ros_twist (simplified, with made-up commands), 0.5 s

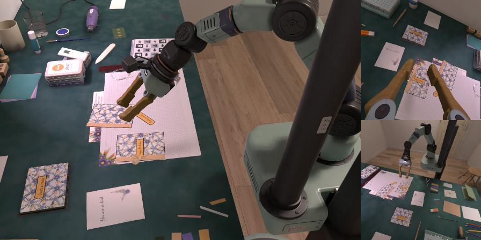R 197 433 191, -5 68 -73, 99 13 4, 33. Camera -375 371 695, 71 -8 -70, -12 -99 -1

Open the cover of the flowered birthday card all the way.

twist: {linear: {x: 0.000, y: 0.000, z: -0.089}, angular: {x: 0.00, y: 0.00, z: 0.00}}
gripper: {position: 0.033}
